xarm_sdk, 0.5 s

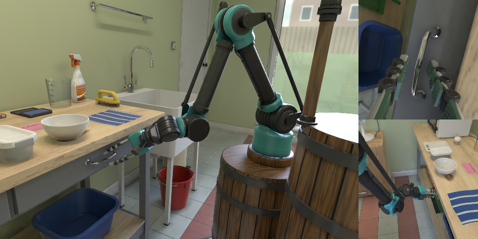R 273 654 62, 39 76 -53, 38 39 84, 32. Camera -598 694 465, 91 -32 -28, -32 -95 5
arm.set_servo_cartesian([273.1, 653.8, 62.5, 122.1, -8.1, 148.0])
arm.set_gripper_position(234)

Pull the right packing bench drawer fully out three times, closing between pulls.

arm.set_servo_cartesian([280.6, 668.5, 52.7, 122.2, -8.1, 147.9])
